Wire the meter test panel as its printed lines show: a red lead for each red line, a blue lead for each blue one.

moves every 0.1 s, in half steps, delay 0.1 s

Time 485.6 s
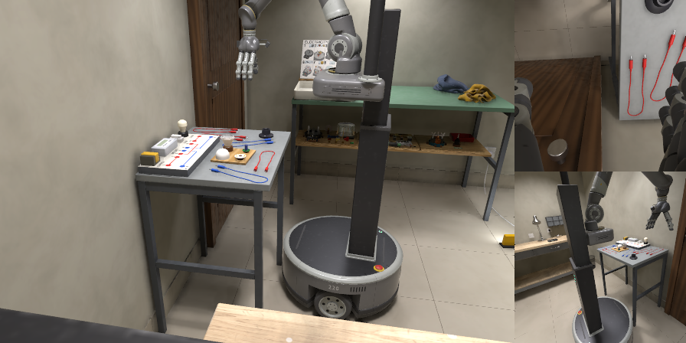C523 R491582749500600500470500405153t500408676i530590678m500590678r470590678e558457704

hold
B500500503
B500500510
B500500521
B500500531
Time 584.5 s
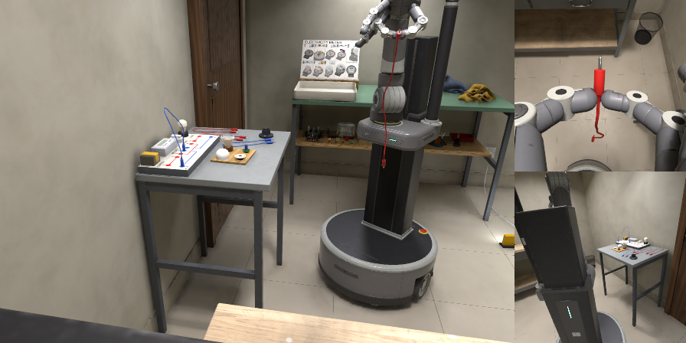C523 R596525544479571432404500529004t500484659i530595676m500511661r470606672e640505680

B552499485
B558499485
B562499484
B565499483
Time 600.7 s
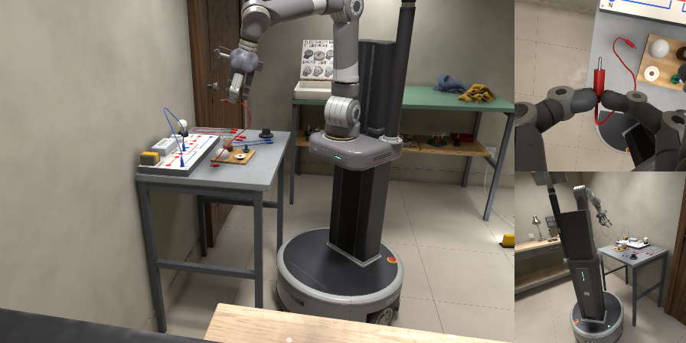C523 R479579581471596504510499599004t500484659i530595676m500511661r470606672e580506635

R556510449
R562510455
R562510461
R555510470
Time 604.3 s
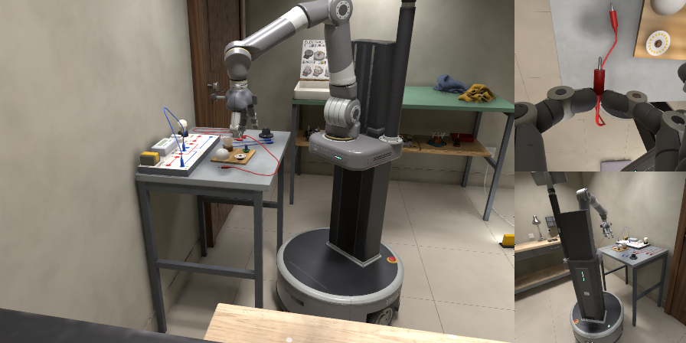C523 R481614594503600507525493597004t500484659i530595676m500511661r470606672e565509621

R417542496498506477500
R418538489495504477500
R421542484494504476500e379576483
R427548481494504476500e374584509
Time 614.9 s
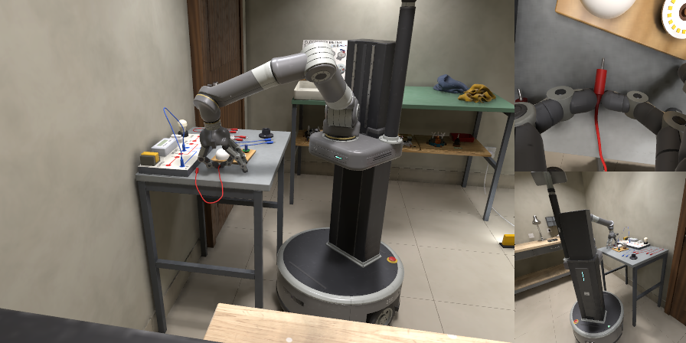C523 R463647602509597521600491500004t500484658i530595676m500511660r470596675e547545567

Re507546463
Re507548466
Re505550468
Re504552469
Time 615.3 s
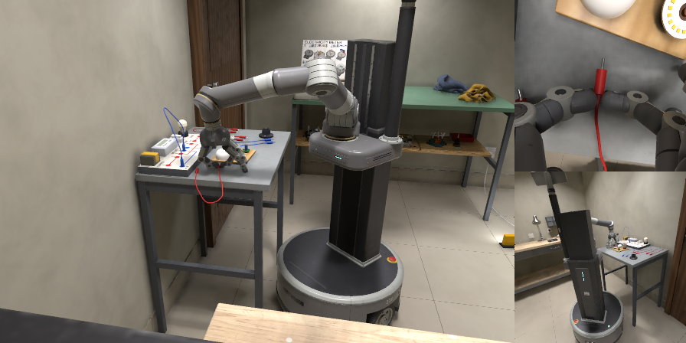C523 R463647602509597521600491500004t500484658i530595676m500511660r470596675e548555559

Re504554472
Re501556475
Re501554477
R500494500
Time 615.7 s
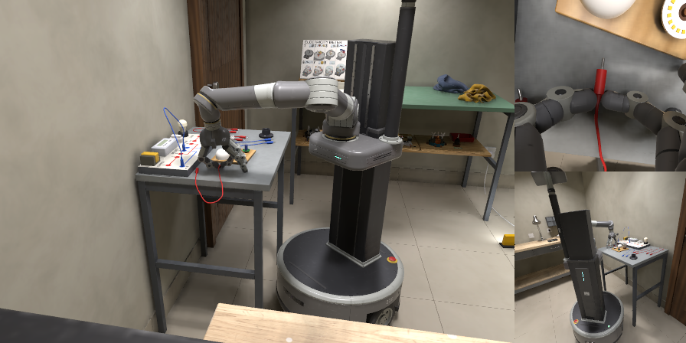C523 R463647602509597521600491500004t500484658i530595676m500511660r470596675e548567553

R503484500
R504466502
R507450499
R516434499500490500500
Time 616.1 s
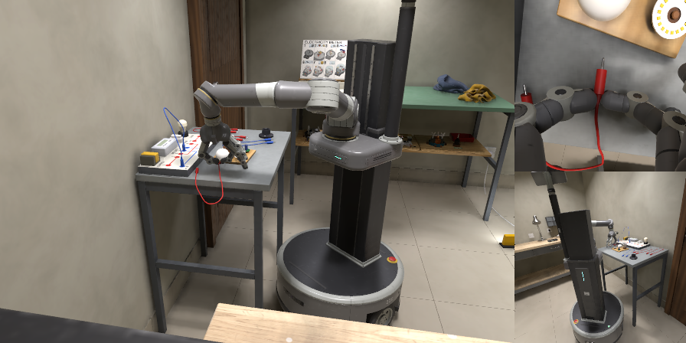C523 R463642602508597521600491500004t500484658i530595676m500511660r470595676e549568552

R524422499499476501500
R535420502500464503500
R545424504500456503500e579436513
R552428503500452503500
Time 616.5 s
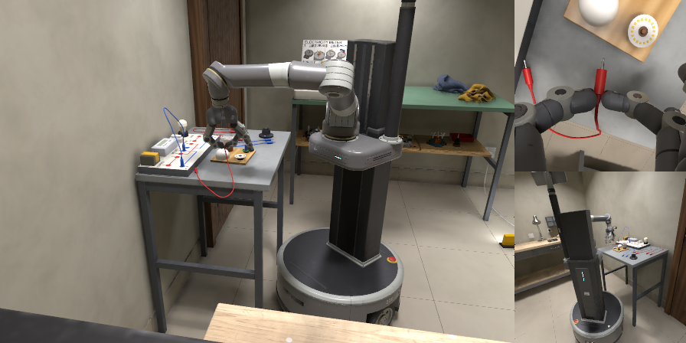C523 R470625602502598521597493521004t500484658i530595676m500511660r470595676e559556555

R559430504500450503500
R564432506499452501500
R566434506497454500500
R566438503497458500500
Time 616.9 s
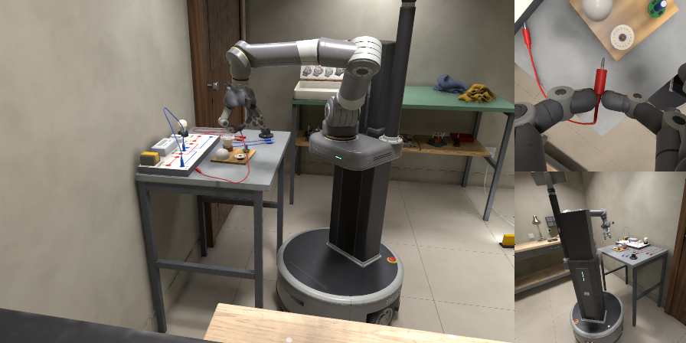C523 R483609603491598519583497556004t500484658i530595676m500511660r470595676e581541561

R566440503496464498500
R565442502496468496500
R564444503494468494500
R557450501496472496500
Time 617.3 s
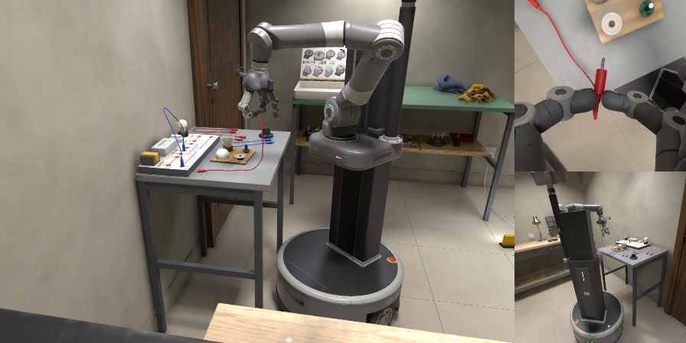C523 R498596603487598512563499578004t500484658i530595676m500511660r470595676e601530573

R547460500496478496500
R531472498497484497500
R518482499500492497500
R510492499500496497500
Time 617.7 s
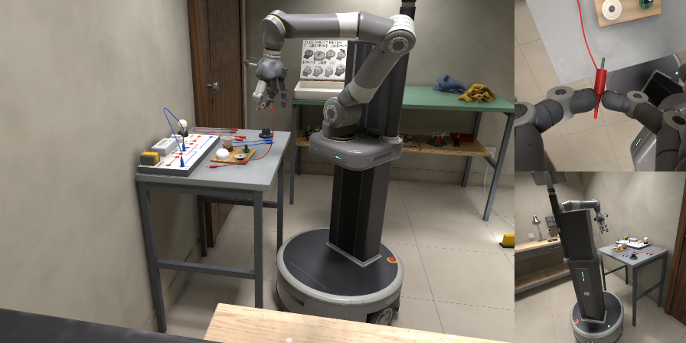C523 R507588603487599507550500587004t500484658i530595676m500511660r470595676e612527582

hold
hold
hold
hold
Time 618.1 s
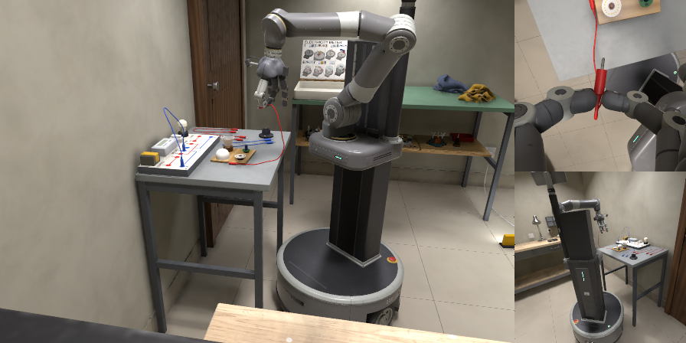C523 R508588603488599507549500587004t500484658i530595676m500511660r470595676e613526583

R496500493
R491500484500496500500e494494506
R484500471499492499500e488490511
R478502460499490499500e481488507
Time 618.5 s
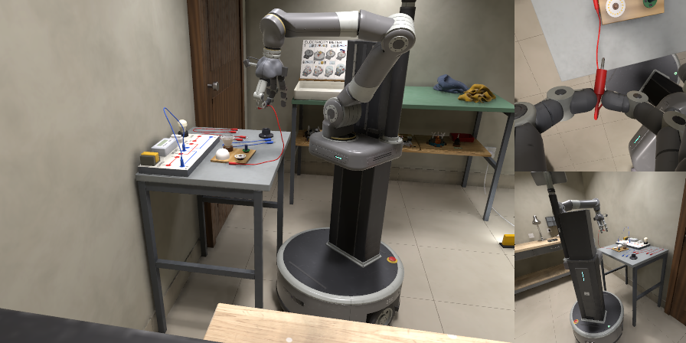C523 R506588600488599507547500588004t500484658i530595676m500511660r470595676e612526583

R470504445499486499500e474488505
R466504433499482499500e467486506
R467502427497480497500
R469502424497480497500
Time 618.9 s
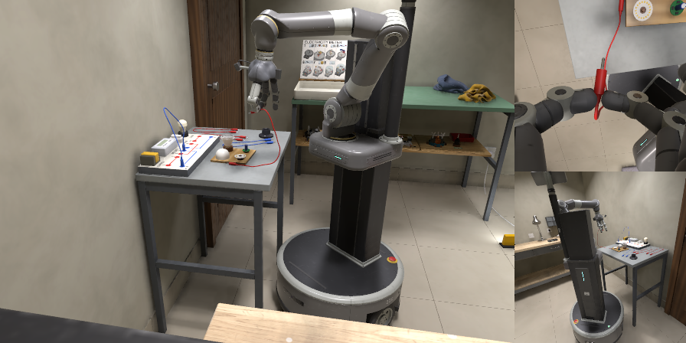C523 R499589587490599505536499593004t500484658i530595676m500511660r470595676e606523584

R471504423499484499500
R474504423499486501500
R475504424499488501500
R479504426499488501500
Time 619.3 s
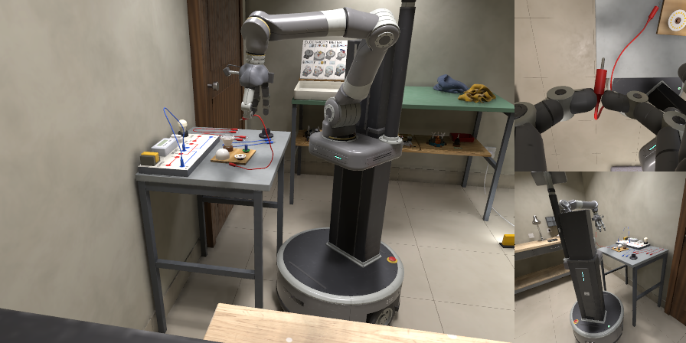C523 R493589570491600503525499597004t500484658i530595676m500511660r470595676e598522583

R482504434499490501500
R486502447499492501500
R490500466497494500500
R495500480
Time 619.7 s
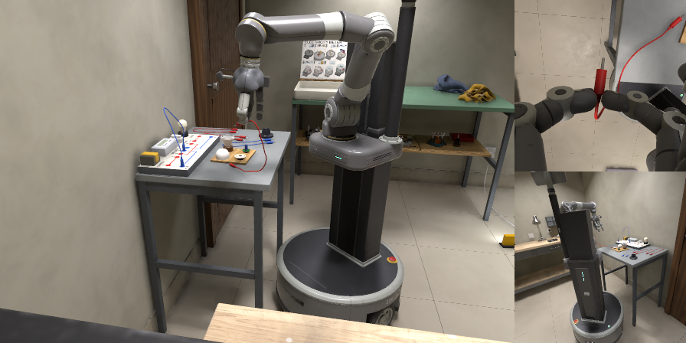C523 R489590556491600503517499598004t500484658i530595676m500511660r470595676e591525578

R497500491499498501500
hold
hold
hold
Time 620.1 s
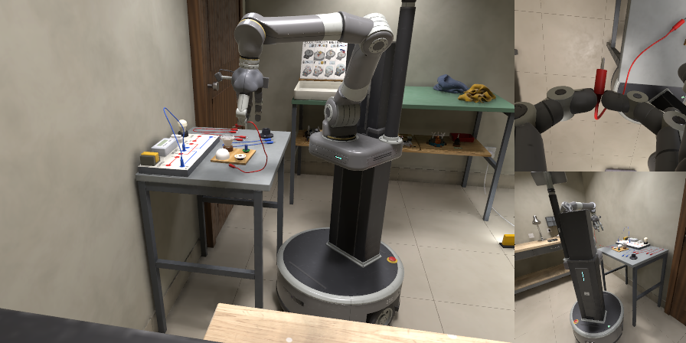C523 R488590555490599502516500599004t500484658i530595676m500511660r470595676e591525577

hold
hold
hold
hold
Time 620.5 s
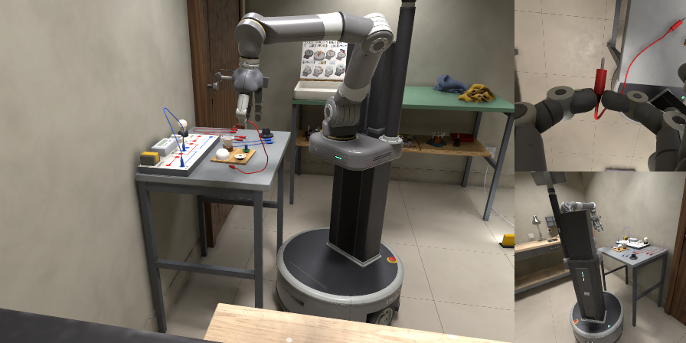C523 R488590555490599502516500599004t500484658i530595676m500511660r470595676e591525577

hold
hold
hold
hold
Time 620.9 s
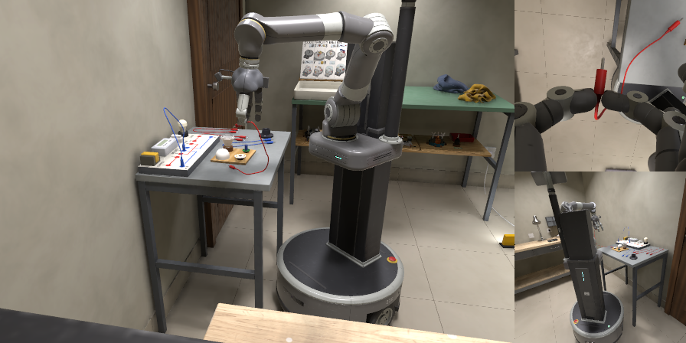C523 R488590555490599502516500599004t500484658i530595676m500511660r470595676e591525577

hold
hold
hold
hold
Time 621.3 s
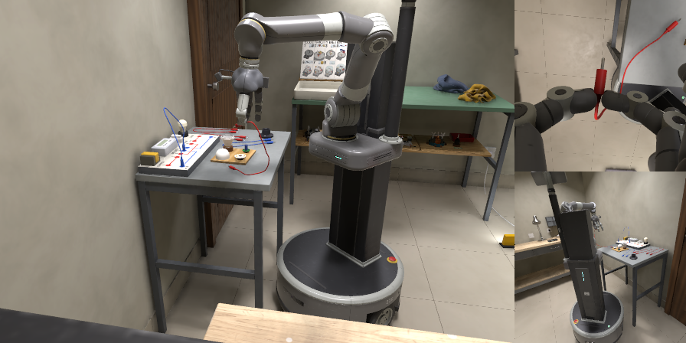C523 R488590555490599502516500599004t500484658i530595676m500511660r470595676e591525577

hold
hold
hold
hold
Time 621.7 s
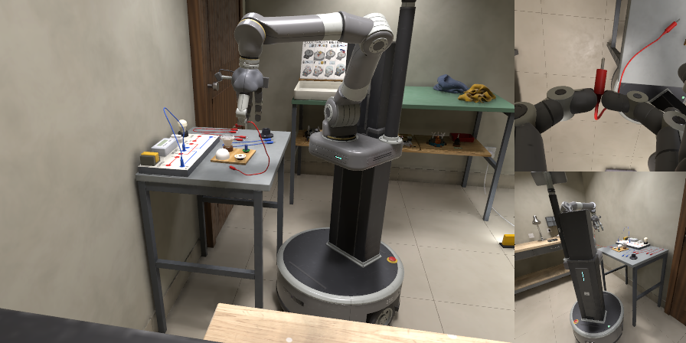C523 R488590555490599502516500599004t500484658i530595676m500511660r470595676e591525577

hold
hold
hold
hold
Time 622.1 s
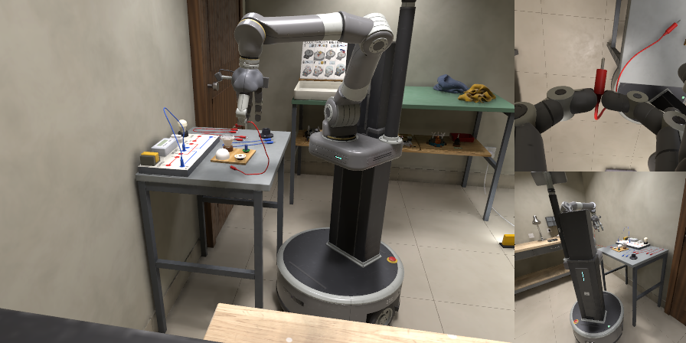C523 R488590555490599502516500599004t500484658i530595676m500511660r470595676e591525577

hold
R496502507
R490506515500502497500
R479514531500502494500
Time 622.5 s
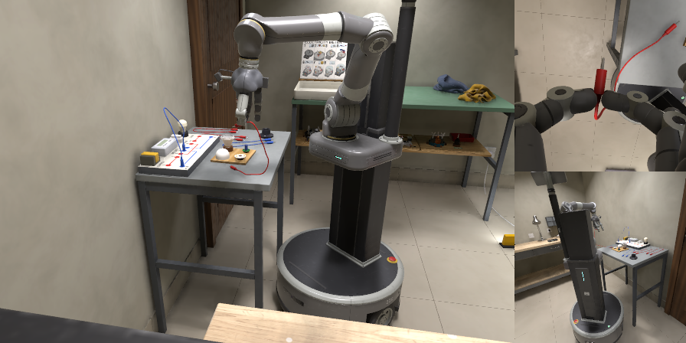C523 R488591556490599502517500599004t500484658i530595676m500511660r470595676e591525577

R469520543502502493500
R460526557500504492500
R455532562499504490500
R452536565500504489500
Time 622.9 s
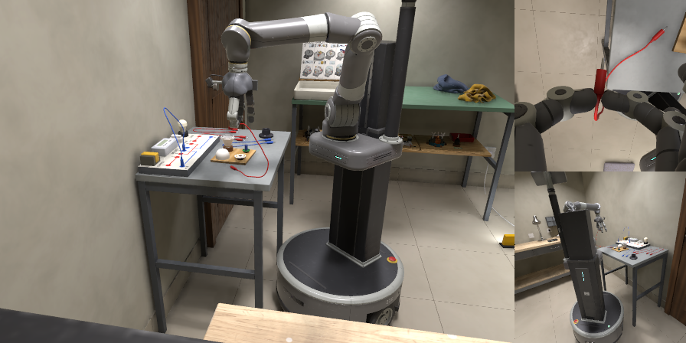C523 R479597568498600502519498598004t500484658i530595676m500511660r470595676e579525578

R450542564500506489500
R450548561502506487500
R452554557502506487500
R449558548500506486500
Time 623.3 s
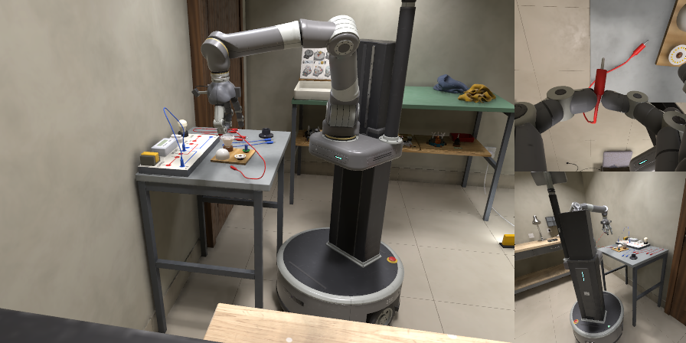C523 R470606581507600503523496597004t500484658i530595676m500511660r470595676e566527578

R447562542500506483500
R443566532500506483500
R440566521500506483500
R439564508500506483500
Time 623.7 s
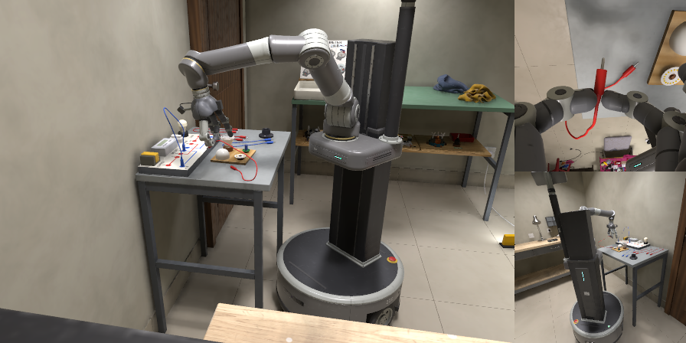C523 R457622589523597503527491596004t500484658i530595676m500511660r470595676e538540578

R439566500502506484500
R458562496502504490500
R479554498500502494500
R494536500
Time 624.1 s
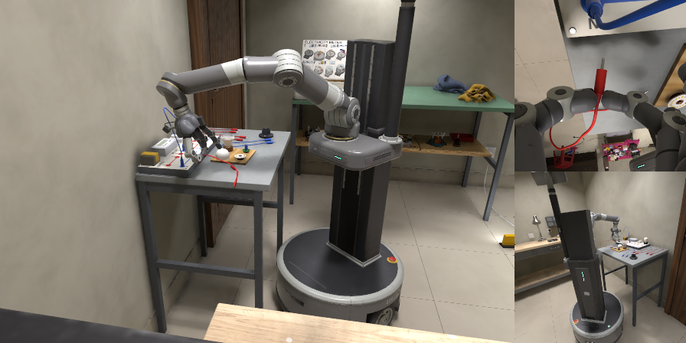C523 R447634590532595503528487595004t500484658i530595676m500511660r470595676e524552580

R497524500
hold
hold
R500498500500500503500
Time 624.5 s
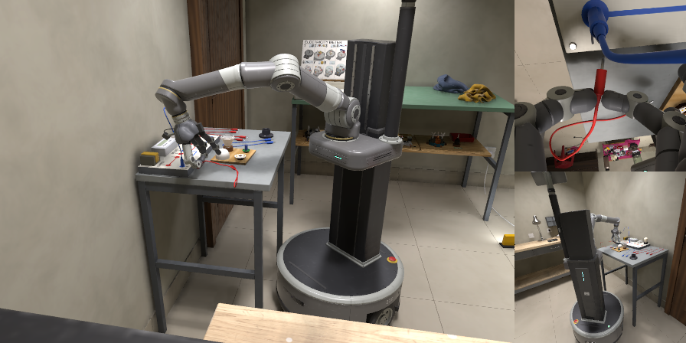C523 R447639590532595503528487595004t500484658i530595676m500511660r470595676e521555579

hold
hold
R503504500503498509500
R506510500507496519500
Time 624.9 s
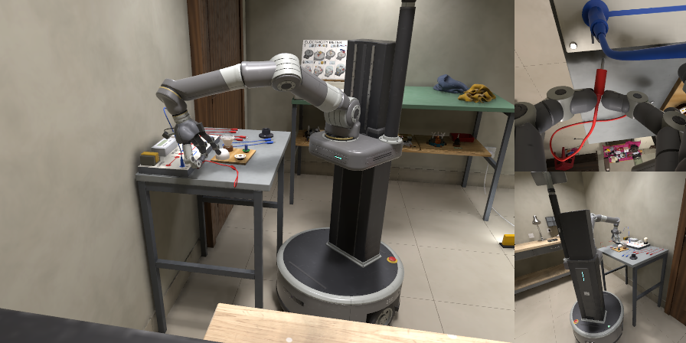C523 R447639590530595503529488595004t500484658i530595676m500511660r470595676e522555579

R509512497509496524500
R507514499512496527500e566498448
R506516500513496531500
R508516500515494533500
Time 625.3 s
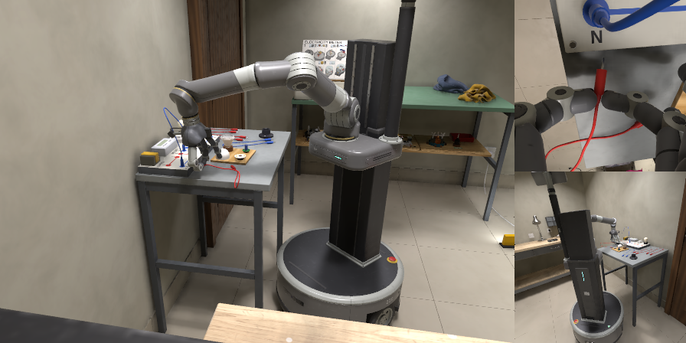C523 R448642590512599511528486595004t500484658i530595676m500511660r470595676e533553570

R508514500515494533500t500509494m500488493
R507514499513496531500
R507514499511496526500
R506512500509496521500
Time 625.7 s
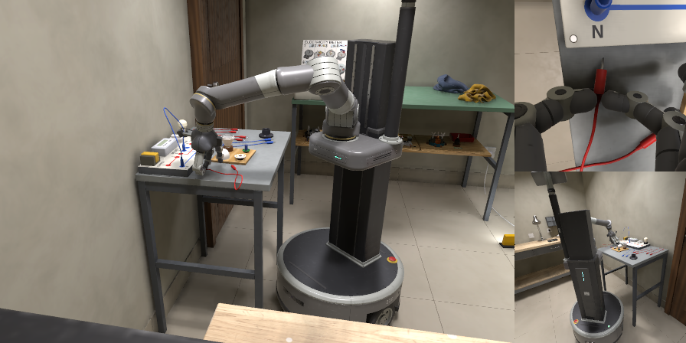C523 R449646590486597521528483595004t500484658i530595676m500511660r470595676e553555557

R503512500
R500512500501500504500
R499510501
R501506499
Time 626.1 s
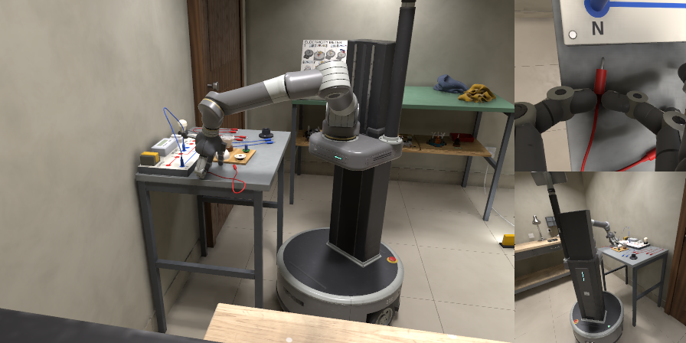C523 R449648590480595523528483594004t500484658i530595676m500511660r470595676e556557555

hold
hold
hold
Rt500507496m500490495
R500502500t500506496m500492496
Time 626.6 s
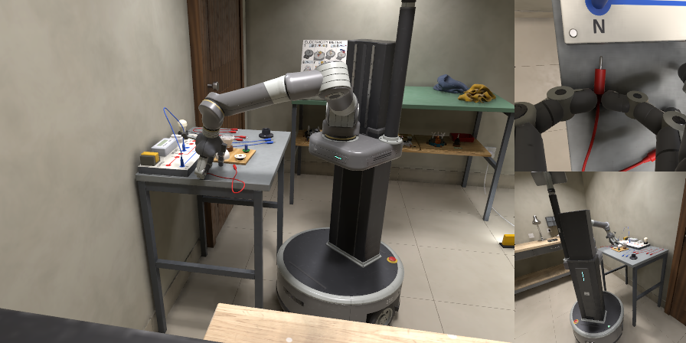C523 R449648590480595524528483594004t500484658i530595676m500511660r470595676e557557555

Rt500505497m500494497
R500504500t500504497m500495497
R500504500i500501500m500496498r500501500
R500504500t500503498i500503499r500503499
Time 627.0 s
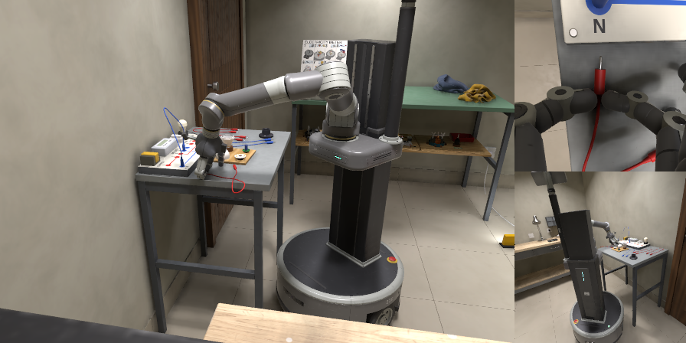C523 R449649590480595524528482594004t500484658i530595676m500512660r470595675e556557555

Ri500505498m500496498r500505498
Ri500506497r500506497
Rt500502499i500507496m500497499r500506497
Ri500506496r500506497
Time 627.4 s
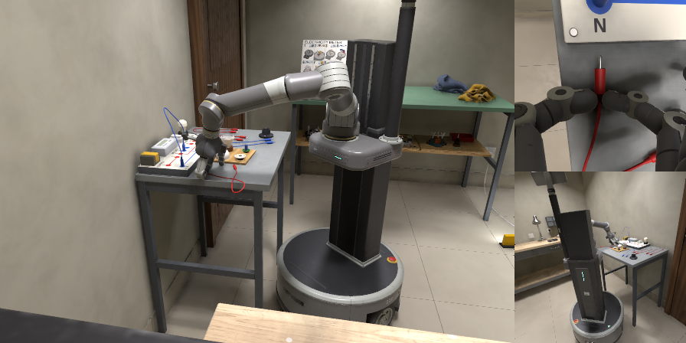C523 R449649590480595524528483594004t500485657i530600674m500512661r470601673e556558554

Ri500505497r500505497
Ri500504498m500496498r500504498
Ri500504498r500503498
Rr500503499
Rr500502499
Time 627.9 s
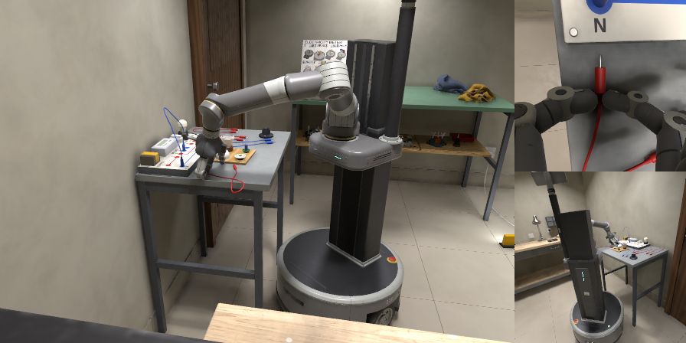C523 R449649590480595523528483594004t500485657i530608669m500512661r470607670e556557555

Ri500501499
Ri500502499m500495497r500501499
Rt500504498i500501500m500491495r500500499
Rt500507497i500496503m500487492r500496502
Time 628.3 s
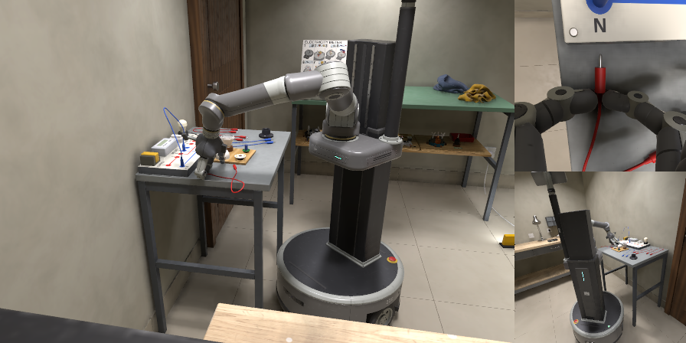C523 R449649590480595523528483594004t500485657i530609668m500512661r470609669e556557555

Rt500508496i500493504m500486491r500492505
R500500500i500494504
R500494500i500494503r500492504
R499490501t500507497i500494503m500487493r500494503
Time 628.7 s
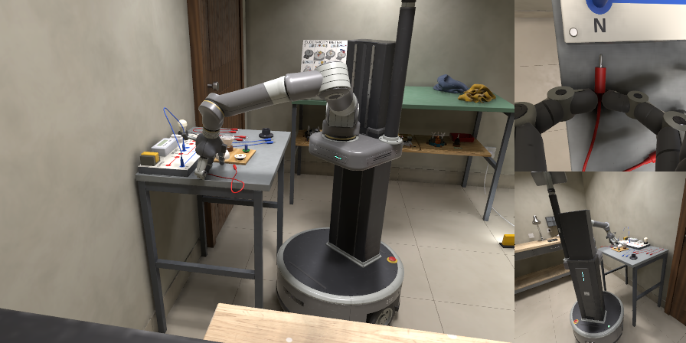C523 R449649590480595523528483594004t500485657i530604672m500512661r470603672e556557555

R499488501497500491500i500496502r500494503
R497488500493502481500t500507496i500496502m500488493
R494486503491504476500t500508495i500496502m500488493
R493482501489504471500t500509495i500497501m500487493
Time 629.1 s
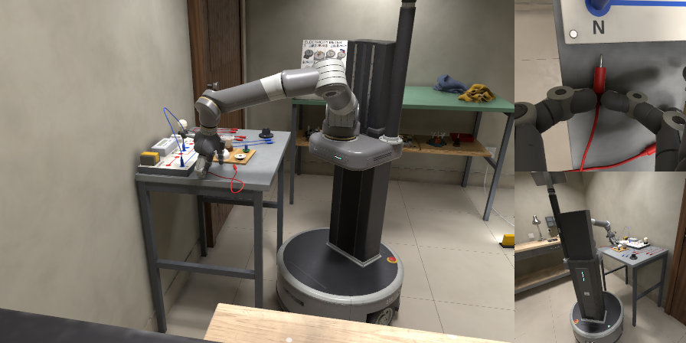C523 R449647590487597521528483595004t500484659i530599675m500511660r470596676e552555557

R491482503487506469500i500498501m500487492r500499500
R493482504485506467500t500509494i500498500
R493480504487504469500
R493482501488504470500
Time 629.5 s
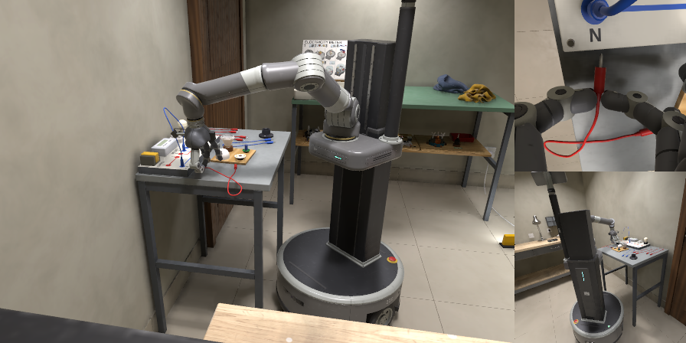C523 R448643590510599512528485595004t500484659i530595676m500511660r470594676e537553568

R496486501488504473500
R496490501491504479500
R497494503495502489500
hold
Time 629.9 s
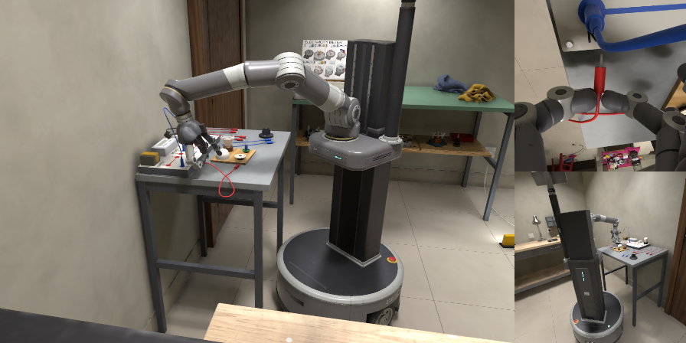C523 R448639590529595504528487595004t500484659i530594676m500511660r470594676e524554578

R500498500499500499500
hold
R500500500
hold
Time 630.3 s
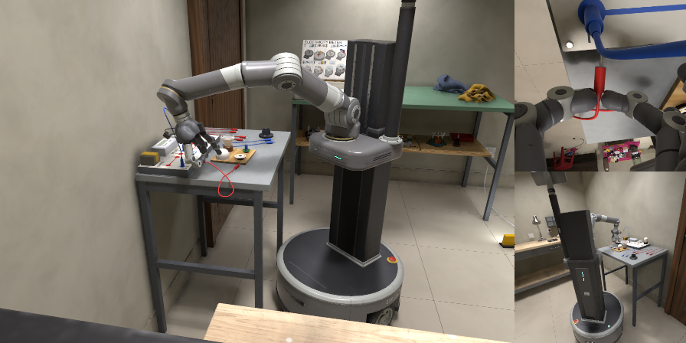C523 R447639590531595503528488595004t500484659i530594676m500511660r470594676e522554579

hold
R503504500503500509500
R504510499505500517500
R507512496506498524500t500508495m500488493
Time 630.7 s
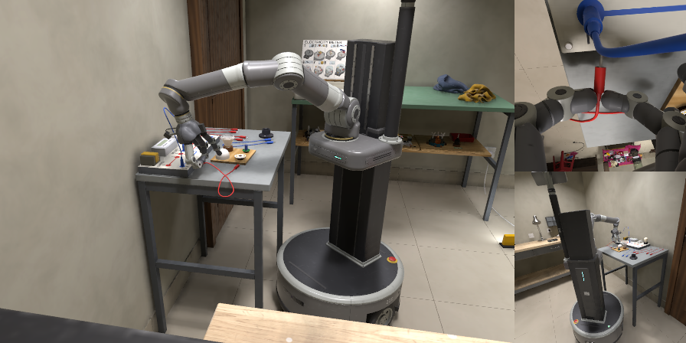C523 R448640590527596504529488595004t500484659i530594676m500511660r470594676e524554578

R506514497509498530500
R509514497509498533500
R509514497509498533500e578500448
R507516499509500533500
